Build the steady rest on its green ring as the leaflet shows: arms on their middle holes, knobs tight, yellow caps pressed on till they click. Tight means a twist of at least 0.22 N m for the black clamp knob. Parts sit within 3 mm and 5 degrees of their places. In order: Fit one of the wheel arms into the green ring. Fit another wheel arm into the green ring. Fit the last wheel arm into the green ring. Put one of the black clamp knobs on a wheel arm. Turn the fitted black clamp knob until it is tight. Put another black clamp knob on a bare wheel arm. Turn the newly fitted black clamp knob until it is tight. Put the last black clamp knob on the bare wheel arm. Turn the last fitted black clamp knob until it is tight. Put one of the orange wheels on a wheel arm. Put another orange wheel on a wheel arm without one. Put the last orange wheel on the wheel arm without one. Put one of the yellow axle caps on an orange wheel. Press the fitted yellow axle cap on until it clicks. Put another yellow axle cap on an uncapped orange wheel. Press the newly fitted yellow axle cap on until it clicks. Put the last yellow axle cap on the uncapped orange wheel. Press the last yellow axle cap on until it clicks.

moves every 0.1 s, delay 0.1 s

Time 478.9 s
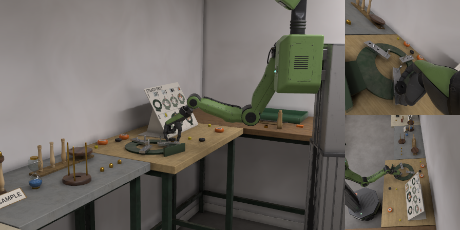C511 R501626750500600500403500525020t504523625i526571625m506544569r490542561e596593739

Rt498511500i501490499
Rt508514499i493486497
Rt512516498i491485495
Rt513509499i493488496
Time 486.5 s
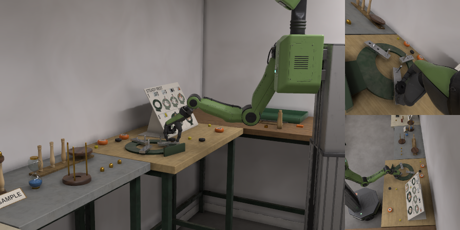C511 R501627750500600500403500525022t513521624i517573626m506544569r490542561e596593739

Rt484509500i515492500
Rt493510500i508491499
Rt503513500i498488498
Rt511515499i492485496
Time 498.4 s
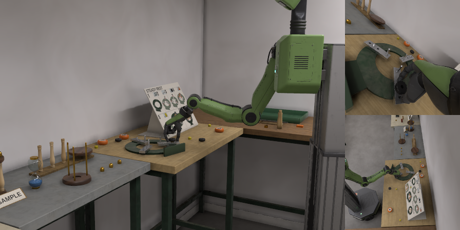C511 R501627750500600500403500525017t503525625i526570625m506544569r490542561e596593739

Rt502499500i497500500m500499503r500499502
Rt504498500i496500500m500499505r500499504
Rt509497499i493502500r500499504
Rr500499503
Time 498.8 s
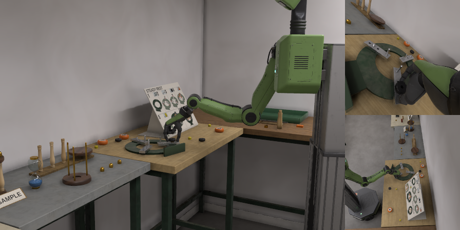C511 R501627750500600500403500525020t510522625i519572626m506543572r490541563e596593739

Ri499500500
R499500500i499500500
R499500499500499500500
R499500499
R499500500500500500500
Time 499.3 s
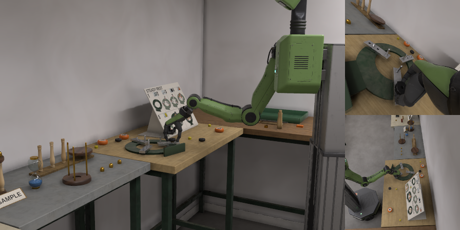C511 R501627750500600500403500524023t515520624i515573626m506543574r490540566e596593739

hold
hold
Rt500504501i500494500
hold
Rt500504500i500494499
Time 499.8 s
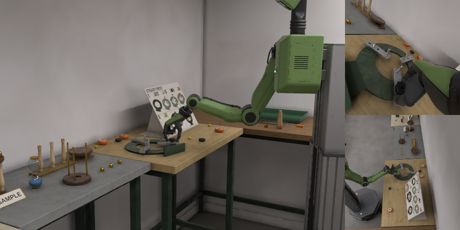C511 R500627750500600500403500524022t515521624i515573626m506543574r490540566e596593739

Rt500500499i500493500
Rt500506499i500494499
Rt501512498i502489498m500500497r500500498
Rt501518496i502485495r500500497
Rm500500497
Rt501517496i502484495m500500497r500500497
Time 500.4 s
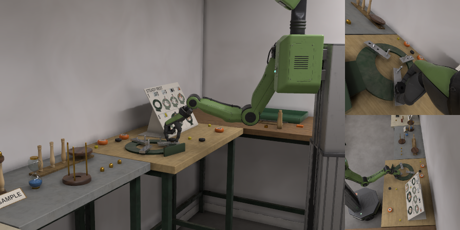C511 R500627750500600500403500524017t515524625i515568626m506543572r490540564e596593739

Rm500500497r500500497
Rm500500497
Rm500500497r500501497
hold
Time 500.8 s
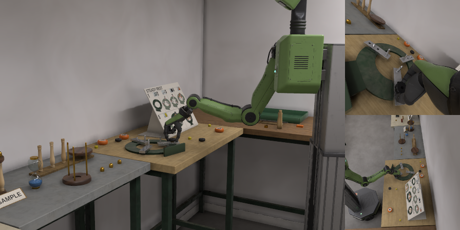C511 R500627750500600500403500524016t515524624i515567625m507544568r490540560e596593739

Rm500500497r500501497
hold
Rm500500497r500501498
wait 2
Rm500501499r500501499
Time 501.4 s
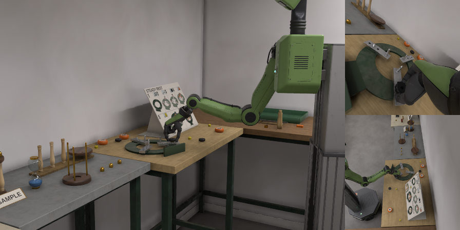C511 R500627750500600500403500524016t515524624i515567625m507544563r490542556e596593739

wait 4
Rt501512497i502489497m500500501r500500501
Rt500498500i500502500m500500502r500499502
Rt499495500i501505500m500500503
Rt494496500i506503500r500499502
Rt487501500i513499500m500500502r500500502
Rt482506500i516494500m500500502r500500502
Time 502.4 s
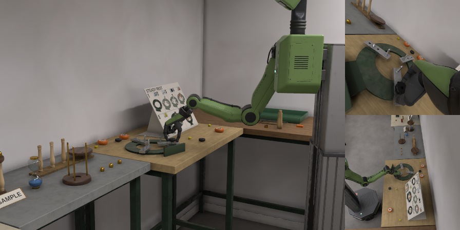C511 R500627750500600500403500524022t513521624i517571625m507544565r490542558e596593739

Rt485509500i513492500r500500502
Rt495511500i505490499m500500502
Rt506514500i497487498
Rt512516499i492485496r500500501
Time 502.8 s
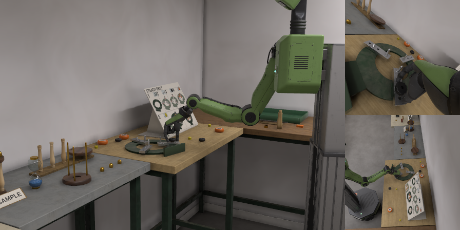C511 R500627750500600500403500524011t495528625i533563625m507544568r490542560e596593739

Rt514510500
Ri492489496m500500501
Rt513508499i491489496
Rt514509498i491489495
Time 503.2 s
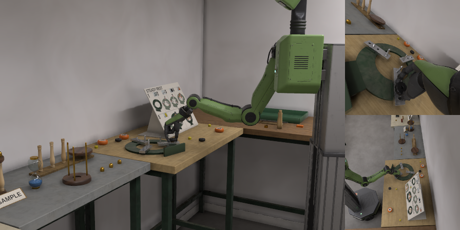C511 R500627750500600500403500524006t500531625i531561626m507544569r490542561e596593739

Rt514510497i491488495
R501500500t514512497i492488495r500500501
Rt514513496i493487495
Rt513515496i494486495
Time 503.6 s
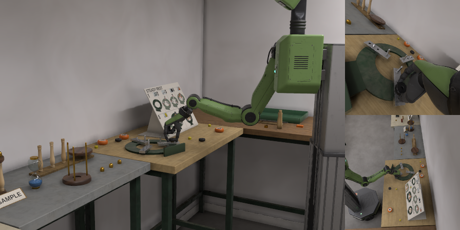C511 R500627750500600500403500524014t505526625i523565626m507544569r490542561e596593739

Rt513515496
Rt506499500i497501500
Rt504497500i499503500
Rt502495500i499504500
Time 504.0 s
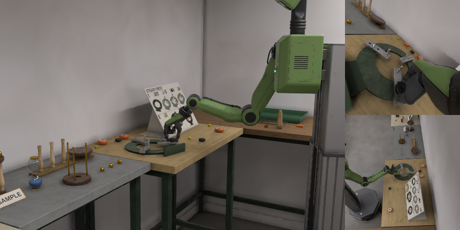C511 R500627750500600500403500524017t513524625i515568625m507544569r490542562e596593739

Rt498497500i503503500
Rt490500500i510500500
Rt484505500i516495500
Rt483509500i516492500
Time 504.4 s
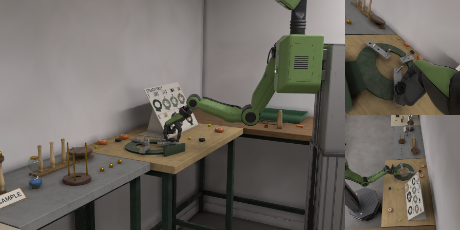C511 R500627750500600500403500524023t511520625i519572626m507544569r490542562e596593739

Rt490510499i509491499
Rt501512499i499489498
Rt510515499i493485496
Rt512514499i491485496
